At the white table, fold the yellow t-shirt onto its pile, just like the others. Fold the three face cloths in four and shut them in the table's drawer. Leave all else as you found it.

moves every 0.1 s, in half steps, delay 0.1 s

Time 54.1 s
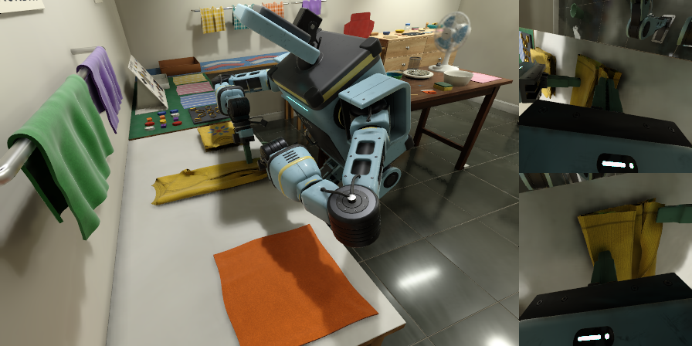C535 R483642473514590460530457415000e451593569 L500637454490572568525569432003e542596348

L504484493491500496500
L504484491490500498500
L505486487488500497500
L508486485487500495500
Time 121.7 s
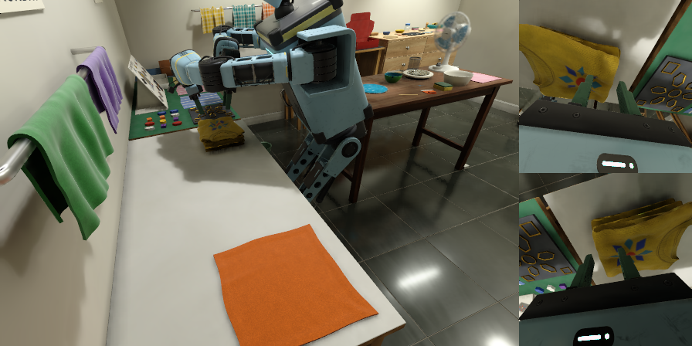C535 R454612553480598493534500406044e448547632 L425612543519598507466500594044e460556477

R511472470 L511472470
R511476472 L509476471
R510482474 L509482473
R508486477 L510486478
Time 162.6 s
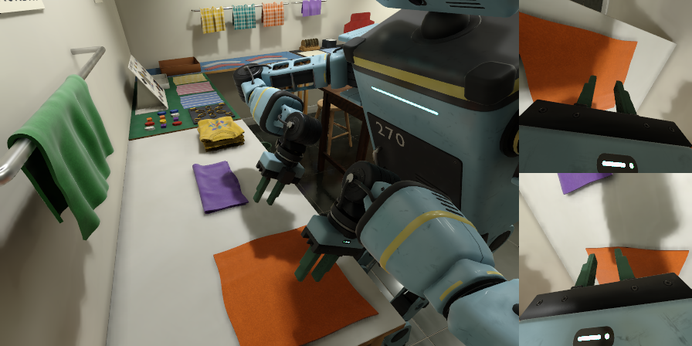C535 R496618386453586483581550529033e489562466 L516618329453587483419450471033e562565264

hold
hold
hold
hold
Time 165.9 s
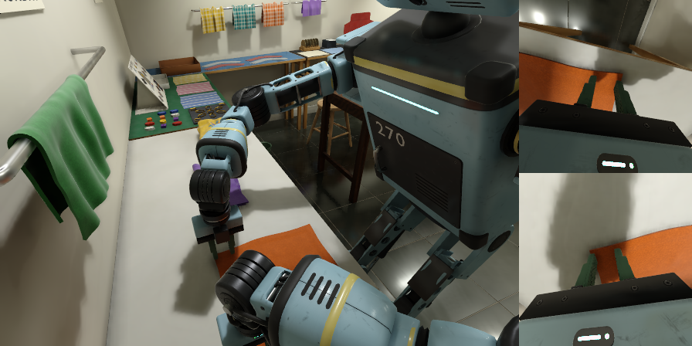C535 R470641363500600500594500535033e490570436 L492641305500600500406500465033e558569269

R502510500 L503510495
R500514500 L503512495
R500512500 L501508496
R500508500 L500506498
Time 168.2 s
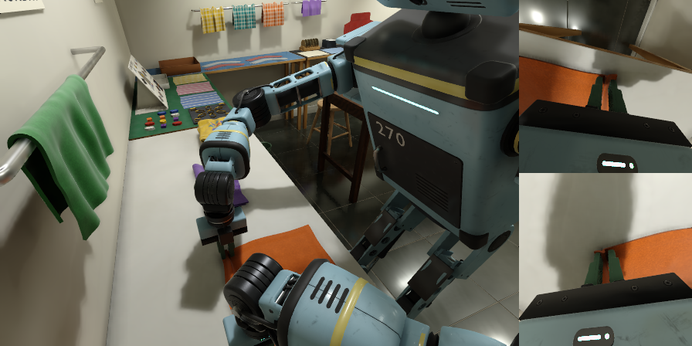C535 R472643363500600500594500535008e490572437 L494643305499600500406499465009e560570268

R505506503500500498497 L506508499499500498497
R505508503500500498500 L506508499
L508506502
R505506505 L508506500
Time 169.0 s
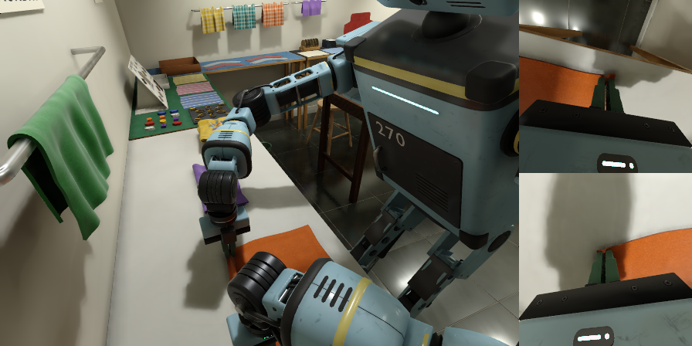C535 R474643364499600499594501535004e490572438 L495643306499600500406499465005e560570268

R501506502502500499500
hold
R501508502
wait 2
R503500503 L506500499
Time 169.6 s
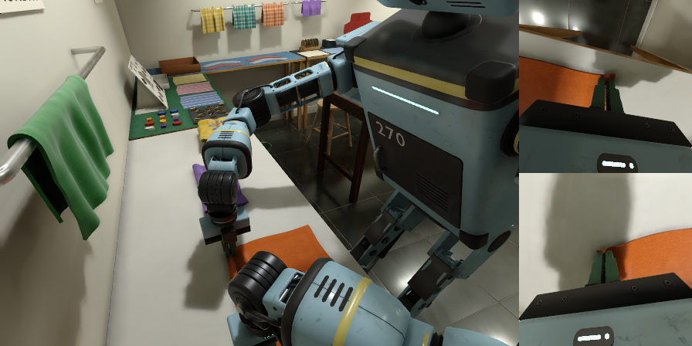C535 R474643364500600500594500535004e490572438 L495643306499600500406499465005e560570268

R505492505500500500500 L508492502
R503484505500500502500 L506486501500500500500
R503480503 L506482501500500502500
R506480501500500502500 L506482501499500504500
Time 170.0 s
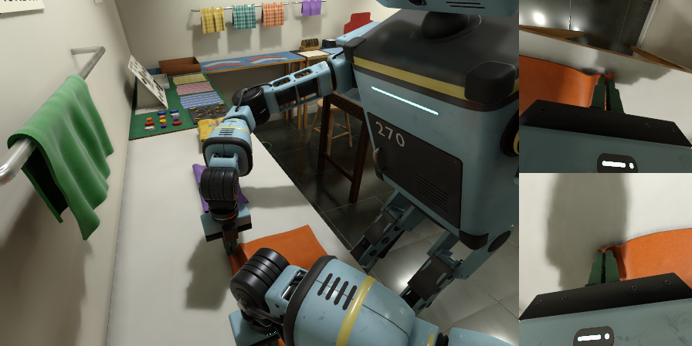C535 R475641365499600500594501535004e490571439 L497641306500600500406499465005e561570267

R507482504499500504500 L506482501
R509480504 L508480502500500502500
R511480505500502502500 L512478503500500502500
R511478505499500504500 L513478505497500503500
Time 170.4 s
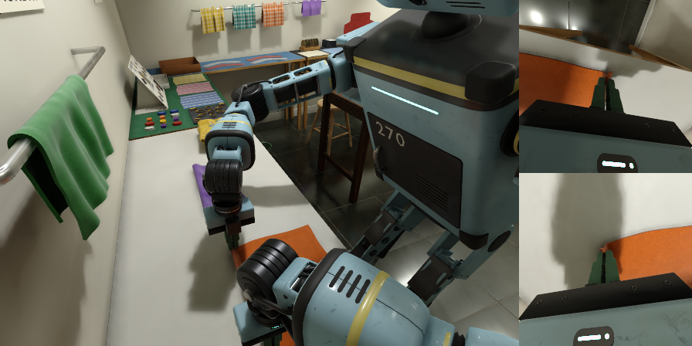C535 R476636365497600499594503535004e489569441 L498637307497600499406497465005e563568265

R513476505499500504500 L515476506497498503500
R519476507499500504500 L519476507499500504500
R522476510499500506500 L521476505499500506500
R524476510497500505500 L523476506497500505500
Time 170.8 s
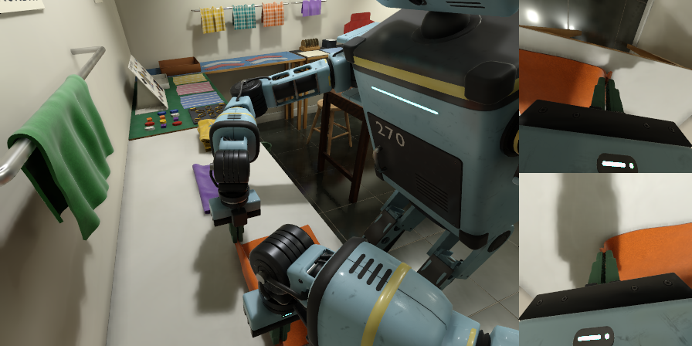C535 R480631366494600498594506535004e488567444 L502631308494600498406494465005e565566263

R524478510497500505500 L527478509497500505500
R526480510499500506500 L528482511497500505500
R530482511498500508500 L530484511499500506500
R534484512498500508500e497488514 L535484510498500508500
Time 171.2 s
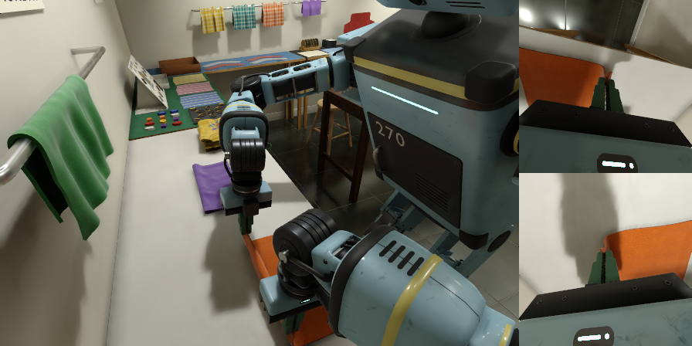C535 R486626369489599496593512535004e488565448 L508626310489599496407488465005e570564259

R536486515498500508500e497488512 L536486513496500507500e517490488
R536488515498500508500e500492510 L538488513496500507500e515490489
R537492515498500508500 L536490513496500507500
R537500515498500508500 L536498513497500505500
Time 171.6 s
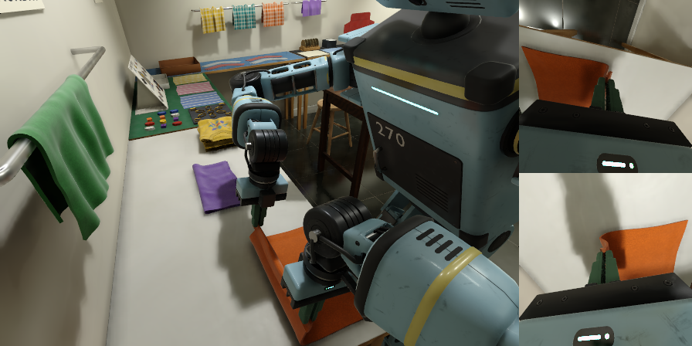C535 R493623371484599494592517535004e487563450 L515624313484598494408483465005e573562257

R536504515499500506500 L536502513497500505500
R534506514499500506500 L536506513499500506500
R532508512 L534510512499500504500
R532512512499500504500 L532514512500500502500
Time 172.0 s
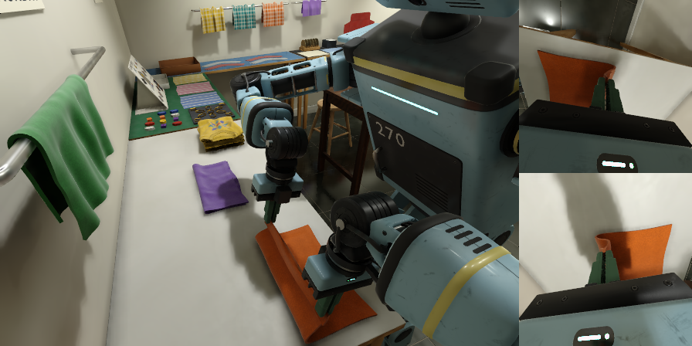C535 R501624374480598493591522534004e488564452 L523624316479598493409478466005e576563255

R530514511499500504500 L528514511497500503500
R526514510 L526512510
R522514510500500502500 L524512510
R520514509 L521514507500500502500
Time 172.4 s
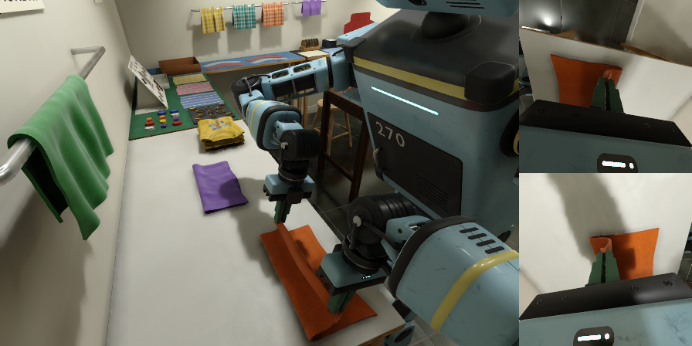C535 R508627377478597492591524534004e488567452 L530627318478597492409476466005e578566255

R519514509500500502500 L519514507
R517514508 L517514506
R515514506500500502500 L515514506
R513516505 L513514505
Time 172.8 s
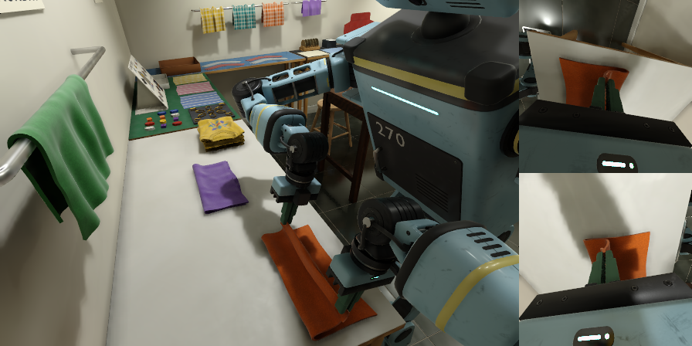C535 R511630378477597492591524534004e489569452 L533630320477597492409475466005e579568255

R513516505 L514516503
R513514505 L513516505
R509512504500500502500 L509514504500500502500
R505508503 L506508501
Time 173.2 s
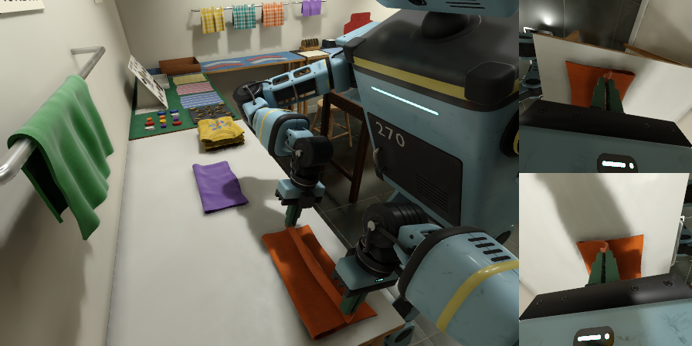C535 R514633379477597491591525534004e490572451 L536633321477597492409475466005e580570255

R501504502
hold
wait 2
R502504500 L504502501498500500500
R506506501e499498496 L506506501e493498502
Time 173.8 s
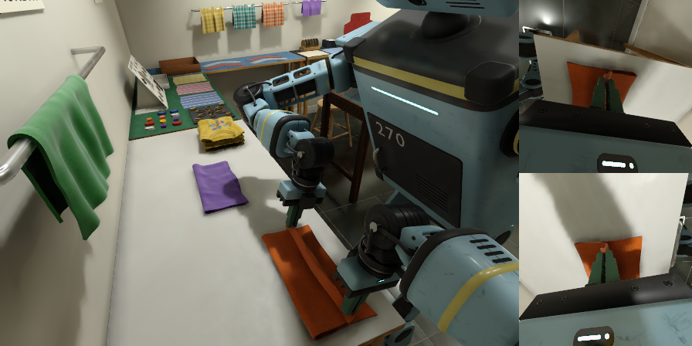C535 R514634379476597491591525534004e490573451 L536634321476597491409474466005e580571255

R508510502 L510510502
R510512502 L510512502
R512514503 L514514503500498500500
R513514505 L514514503
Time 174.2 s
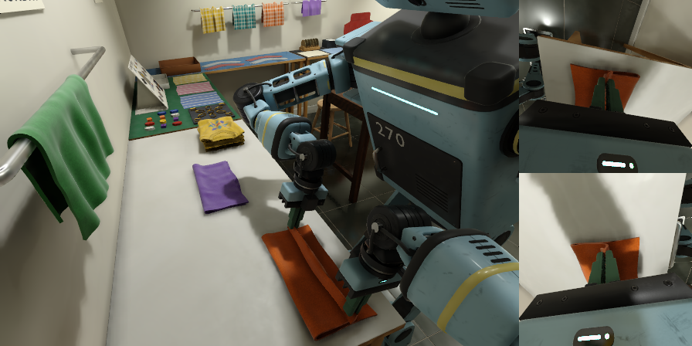C535 R516636380476597491591525534004e490574451 L538636322476597491409474466005e580572256

R511514505 L512514503
R511514505 L512514503
R510512502 L510512502
R508508502 L506508501
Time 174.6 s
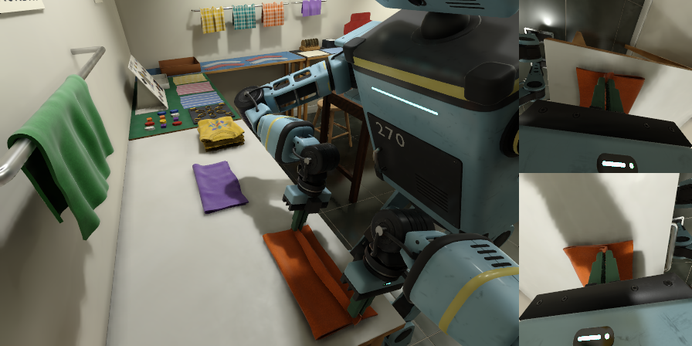C535 R519639381476597491591525534004e491576450 L541639322476597491410474466005e581574256

L504504501
R501502502
hold
hold
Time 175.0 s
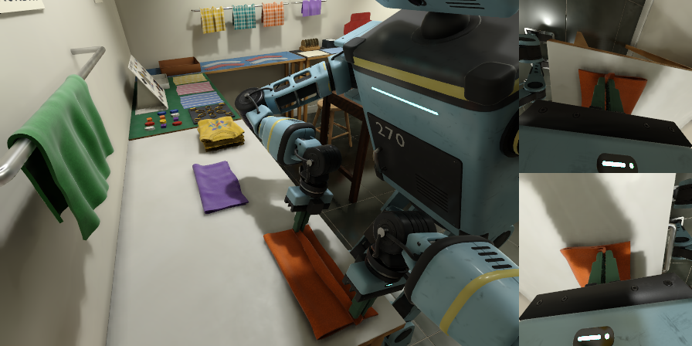C535 R520640381476597491591526534004e491577450 L542640323476597491410474466005e581574256

R502500500500500500515 L502500500500500500503
R506500501500500500507 L504500501500500500506
R506498501 L506498501
R506498501500500500505 L506498501500502500512
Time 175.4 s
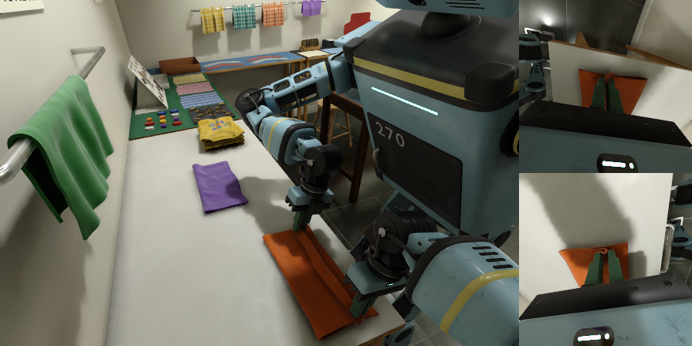C535 R520640381476597491591525534011e491577450 L542640323476597491410474466005e581575256

R506498501 L506498501500502498500
R506498501500500498506 L506498501500500498517
R506498501 L505498503
R504498501
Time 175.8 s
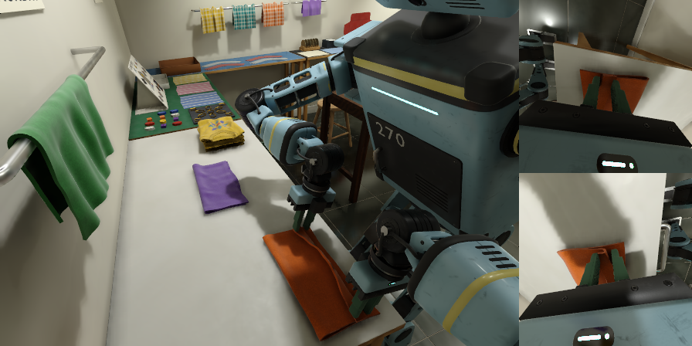C535 R522639381477597491591525534022e491577450 L544639323477597491409475466022e582574256

L504500501
R502500500 L502500500500500498500
R506498501500500498500 L506498501501500496500
R511498505503500497504 L509496504501500496505
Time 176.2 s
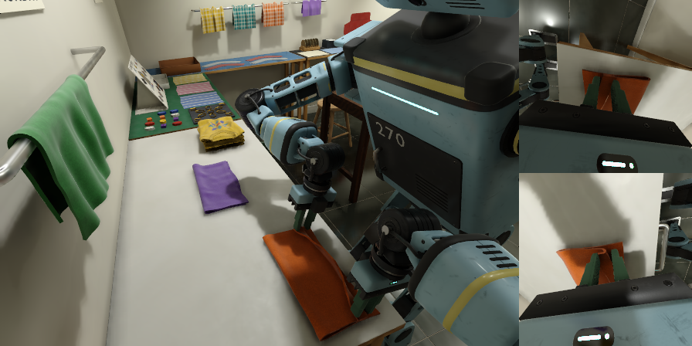C535 R523639382477597491591524534022e491577450 L544639323478597492409477466022e582574256

R513496505503500495500 L513496505501500494500
R513494505502500492500 L513496505502500492500
R513492505502500490500 L514492503504500493500
R513492505504500491500 L515490506504500493500
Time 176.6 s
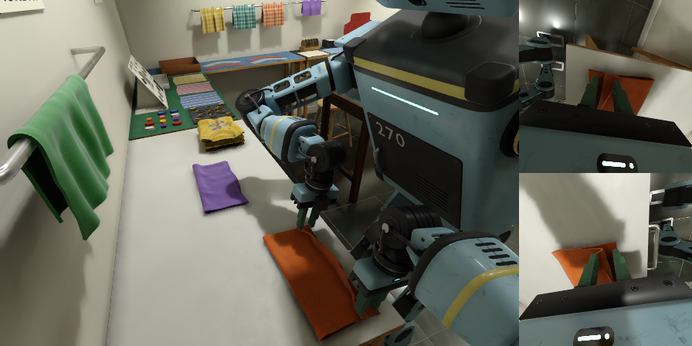C535 R525638383482598493592520534026e491577450 L547638324482598493408481466027e581574256

R515488506504500491500 L515486506504500491500
R515484506505500489500 L515484506505500489500
R511480505505500489500 L512482503505500489500
R506478501504500491505 L505478503503500488505
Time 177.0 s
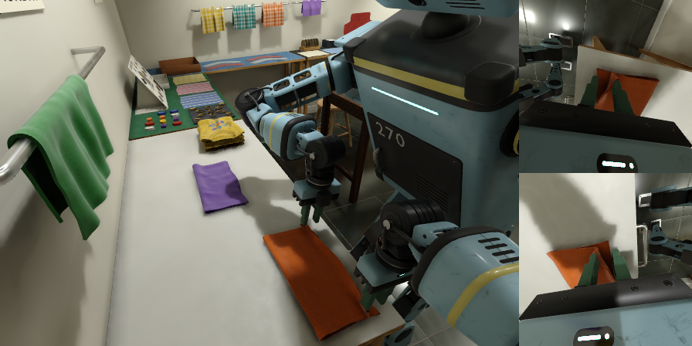C535 R528635384490599497593510535026e491576450 L550635325490599496407490465027e582572255

R504476501502500490500 L502476500502500490500
R500476500502500492500 L500476500504500493500
R498476500504500493500 L498476500504500493500
R499476498503500495500 L498476500501500494500
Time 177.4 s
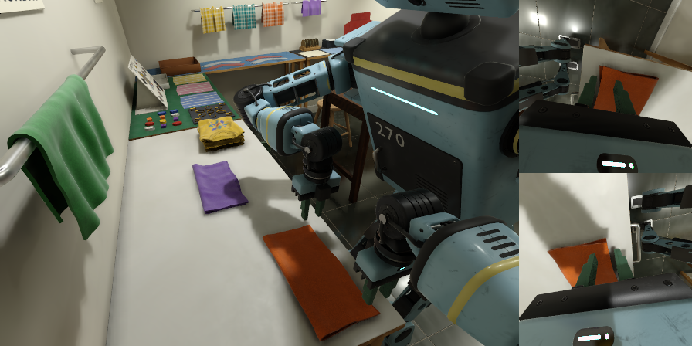C535 R529629384496600499594504535031e490573451 L551629326497600499406496465032e581569255

R497478497501500496500 L496478499501500496500e492480498
R496480499501500496505 L498480500501500496504
R496480499 L497480497501500496500
R496482499500500498497e496484499 L497484497
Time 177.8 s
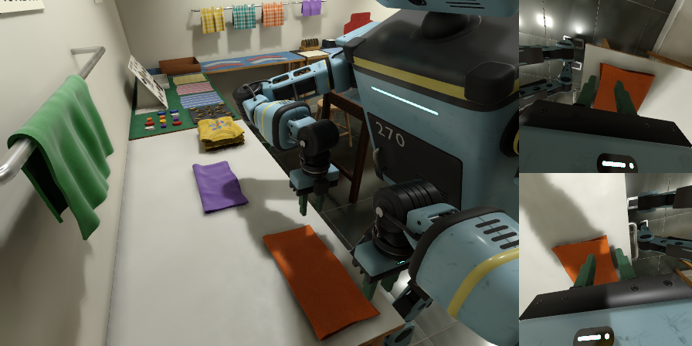C535 R528625384499600500594501535036e489571451 L550625325500600499406499465036e580565254

R498490500e496486499 L496490499
hold
L500500500
hold
L500500500500500500503
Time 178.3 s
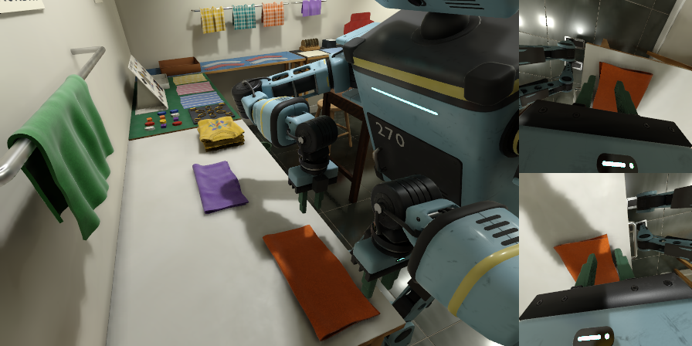C535 R528623384499600500594501535033e489569450 L549623325500600500406500465036e579565254

hold
L500500500500500500494
hold
hold
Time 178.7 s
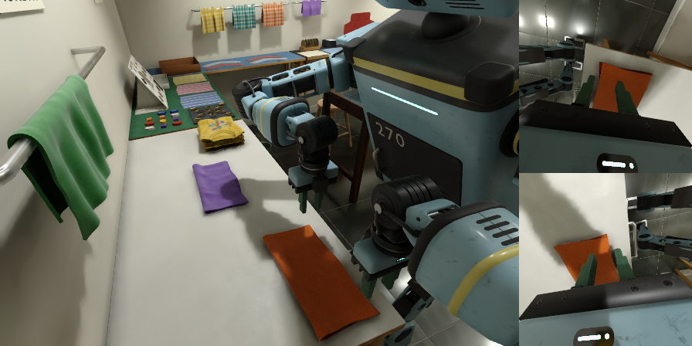C535 R528623384499600500594501535033e489569450 L549623325500600500406500465033e579565254

R486492497499502504500 L486494499499502506500
R470484495498502510504 L470486497497502512500
R465480493495500513500 L462482497495500513500
R465482493494500515500 L460482496494500515503
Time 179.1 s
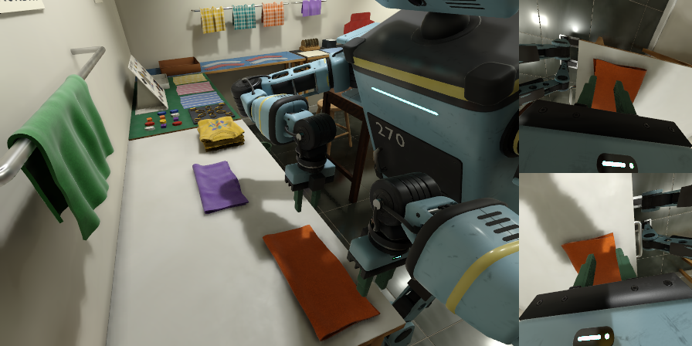C535 R524621383495600498594505534037e488567451 L545621325494600498406494466033e579564254

R463480493494502517500 L460480496494500515500
R463480493494502517500 L460480495494502515500
R463480493494500517500 L458480494494502517500
R461478493493500519500 L456478496493500519500
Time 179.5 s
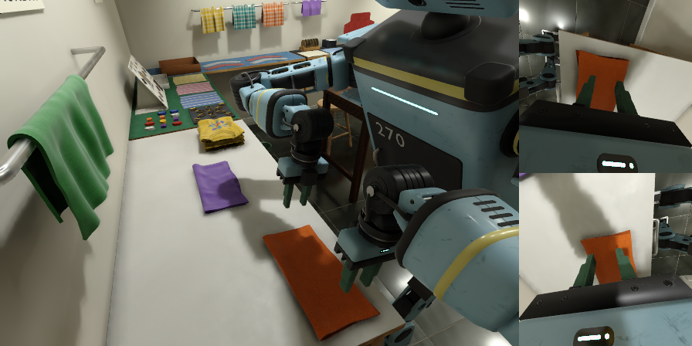C535 R516617381483598494593518533037e488564452 L537617324483598494407482467036e575562256

R458478494493502519500 L455478497493500521500
R456478494493502521504 L453478497493500521503
R454476493492500523500 L453476497490500522500e482486508
R456476494492500523500 L453476497490500524500
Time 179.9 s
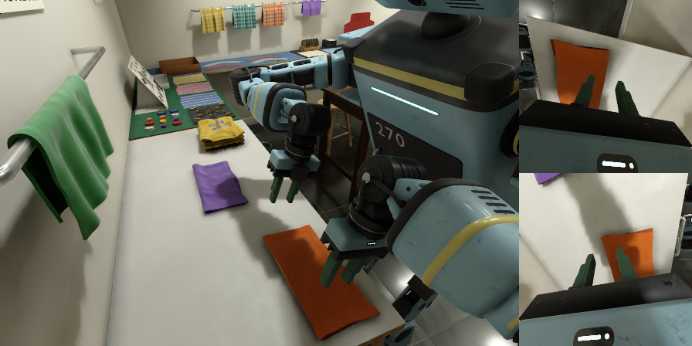C535 R506612380468594489589533531041e487560454 L527612323469594489411467468039e572561257

R456476496490500524500 L453476497490500524500
R456478496490500526500 L453478497492500525500
R454476495489500528500 L453476499491500527500
R453476497491500529500 L452476501489500528503
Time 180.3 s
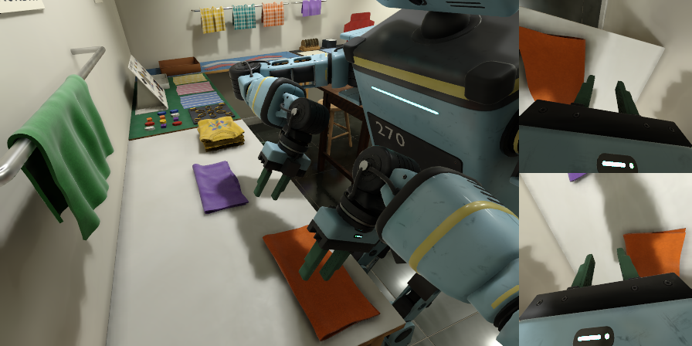C535 R496607379449584482580554528041e487556457 L515607323450585482420447472039e568559259

R453476499491500529500 L450476502489500530500
R453476497489500530504e501490513 L450476502489500530500
R453476497488500532500e501492513 L452476501488500532500
R453476497488500532500e501494513 L452476501488500532500
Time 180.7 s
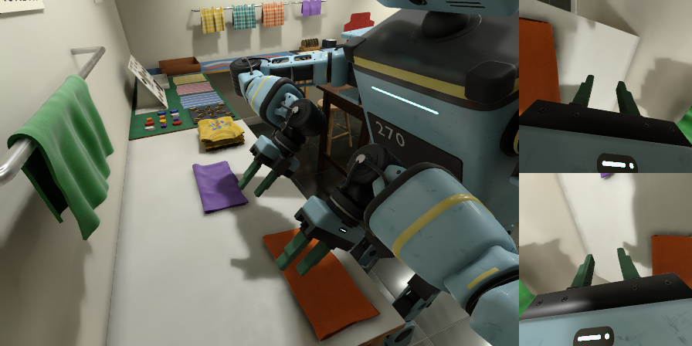C535 R485601378432569476565572523045e487554460 L505601323432569475435428477042e563559263

R455478499488500532500e501498513 L454478501490500533500
R455476499488500532500 L454478501490500535505
R457476498488500532500 L457478500488500534500
R458476496488500534500 L457476500488500532500e482500516
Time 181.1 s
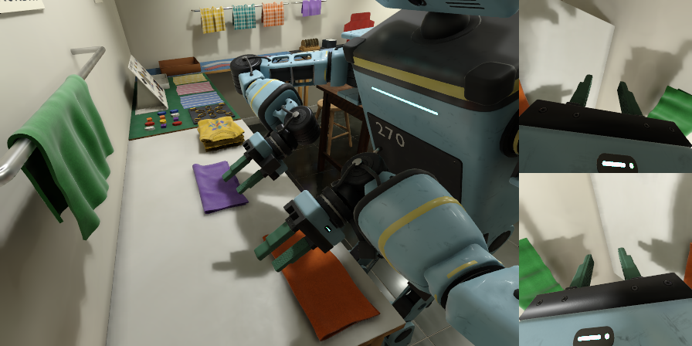C535 R477597378419552472549586517045e488554462 L496597323419551471452414483047e561561265

R460478496488500534503 L459478500488500532500
R462478497488500532500 L461476499488500532500
R464480497489500530496 L464478497488500532500
R466478498489500530500e500502498 L464478497488500532503
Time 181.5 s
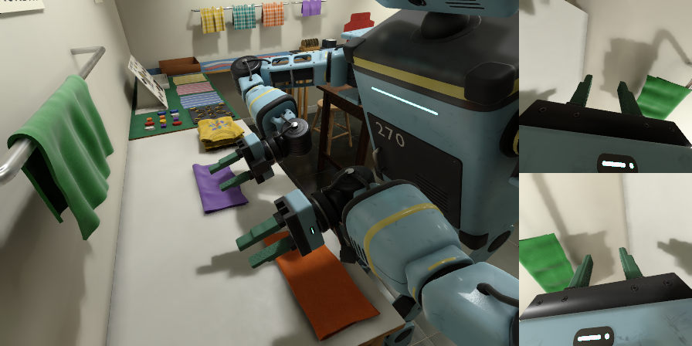C535 R468592377409528468526596509047e488556463 L487592323409528468474404491047e557562268

R468480496489500530500e499502496 L467482498489500530500
R468480494489500530500e499506494 L467480498491500529494
R470482497491500529500 L469482499491500527500
R472482497491500527500 L472482497490500526500
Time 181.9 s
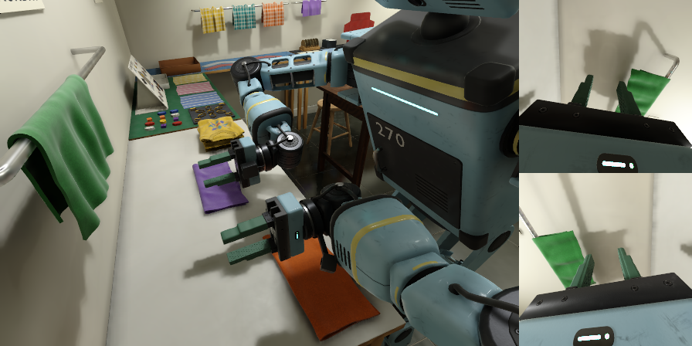C535 R461588376406504467504600501044e488557463 L480588323406504466496400498044e555563270

R474484496490500524500 L474484498490500524500
R476484496490500522500 L476484498492500523500e488502514
R478486497492500523500 L478486499492500523500e488500514
R480486497493500521500 L480486497492500523500e488502514
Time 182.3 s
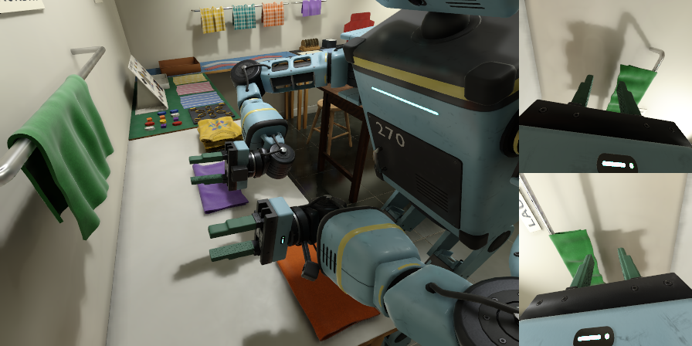C535 R456584376407485467486599494044e488559461 L475584323407485467514401505044e552565273

R482488498493500519500 L482490498493500519500
R484488498493500519500 L482488498493500519500
R484488498493500519500 L484488498494500517500
R486490499494500517500 L486492499494500515500
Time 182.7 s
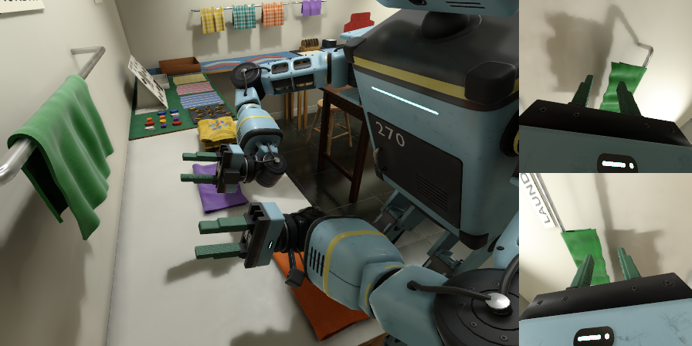C535 R452581375410470468471595490044e488560460 L470581322410469468529405510044e550566276

R488490497494500515500 L486490497494500515500
R488492497494500515500 L488490497494500515500
R488490497494500515500e503516497 L488490497494500515500
R490492498495500513500e504522501 L490492500495500513500
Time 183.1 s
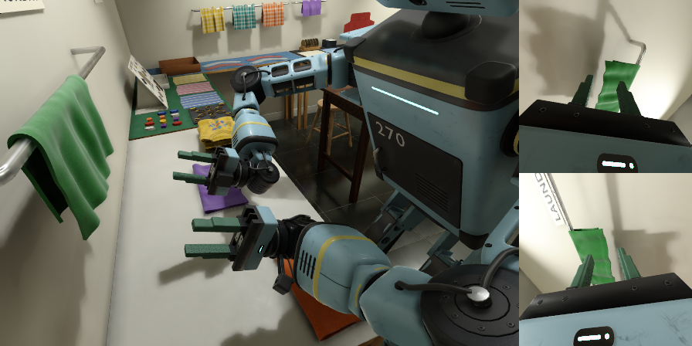C535 R449579375415457470459590485044e488563457 L467579322415457470541410514044e548567279

R494496501 L494496501496500507500
hold
hold
hold
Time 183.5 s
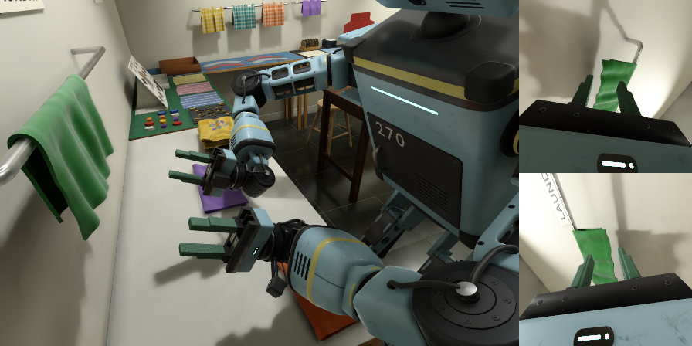C535 R448578375416454471456589484044e488565458 L467579322416453471544411516044e548568280

R492498498501502504500 L492496498499500504500
R484494496501502506500 L483492494501500506500
R479490493499502506500 L477490494501500506500
R477488492496500507500 L475490494498500508500
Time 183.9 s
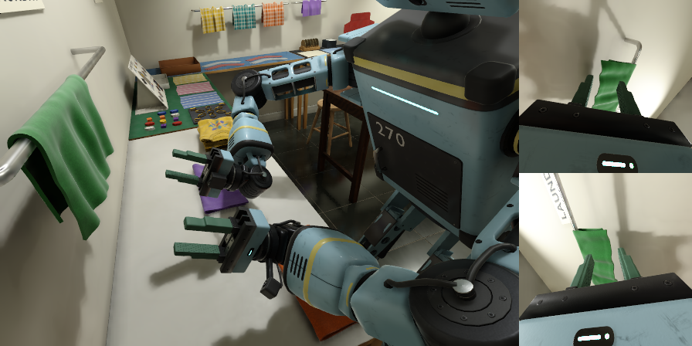C535 R446578374418451471454587484044e488565457 L464577321418451471546413516044e547568280

R473486491496500507500 L471486493496502507500e489492512
R469486491498502510500 L465484492496502509500e486490515
R465482490498502510500 L461482493496502509500
R465484490498502510500 L461484491498502510500
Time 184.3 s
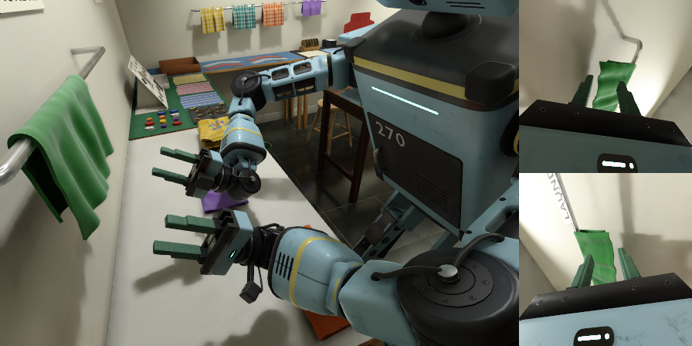C535 R439574372421444473447583483044e488565453 L456574320421444473553417518044e544567284

R465482490496502509500e499494479 L463482491498502510500
R467484490496502509500e498496473 L465484492496502509500
R471484493498502508500 L467486492496502507500
R477488492499500506500 L472488495499500506500
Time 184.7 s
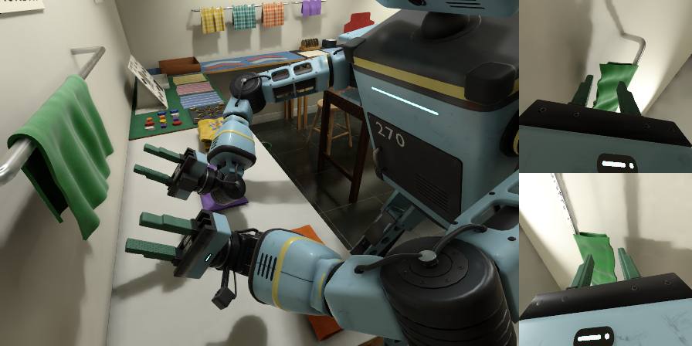C535 R432571370425438476441579482044e488565448 L448570318425438476559421519044e542567288

R481488495499500506500 L478490497499500506500
R483492494499502506500 L482492498499502506500
L489496495
hold
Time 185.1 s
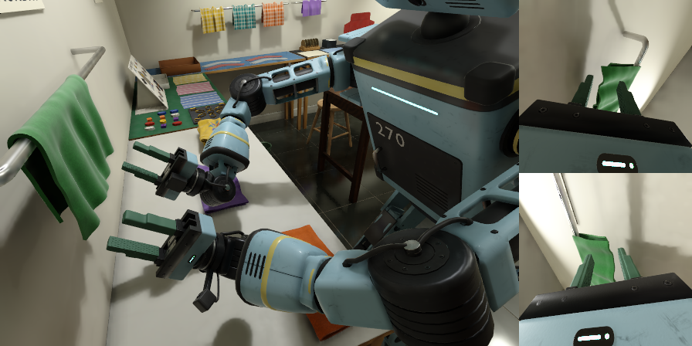C535 R428569368427435477438576481044e488565445 L444569317428435477562424519044e540568291

R500500502
hold
hold
hold
R497496497500498500500 L496496499
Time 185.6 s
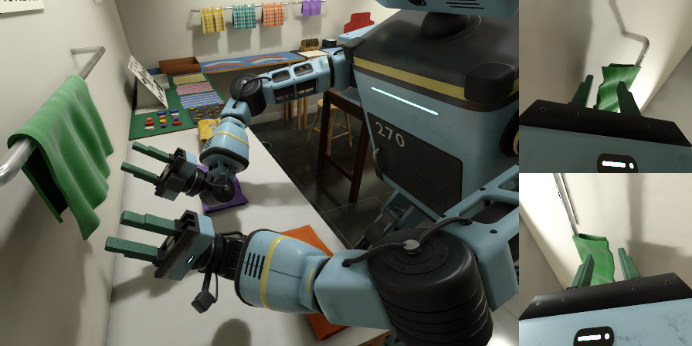C535 R428569369427436477438576481044e488565445 L444569317427435477562424519044e540568291

R491490496 L490492498499498498500
R487486495 L486488497
R485486494 L485486494500500500500
R481484491498498500500 L483484492
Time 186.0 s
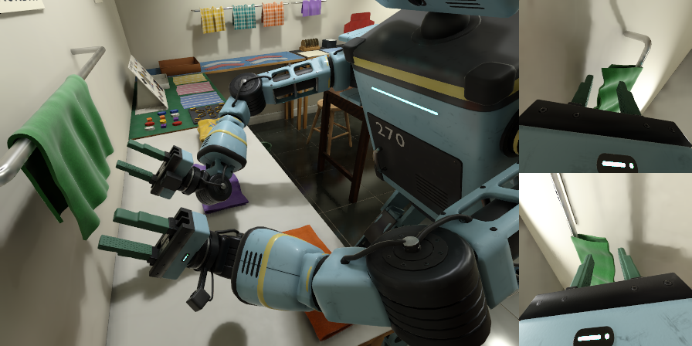C535 R425566368427435477438576481044e488564445 L442566316427436476561423520044e540566292

R480482491 L481482491
R481482491 L481482493
R483484494 L483484494e491488510
R487488495 L487488495500498500500
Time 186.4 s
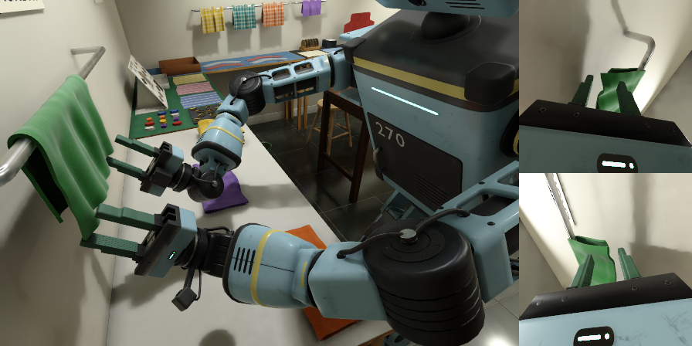C535 R422563366427435476439576480044e488563443 L438563315427436476561423520044e539565293

R488490497 L490490498
L494496499
hold
hold
